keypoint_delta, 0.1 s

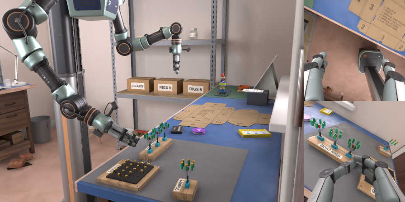R -68 325 850, 86 47 -20, -1 -38 -93, 0, tips 0 -4 141, 12 6 143, -12 5 144. L 141 180 1608, 0 100 0, -6 0 -100, 126, tips 0 75 145, 12 -74 147, -12 -74 147. Base. Camera 389, -1 22 98, 100 3 0

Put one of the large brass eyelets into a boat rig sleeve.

R502487485488521521495517513t500493504i500504502m500504502 L500500500 B500500500
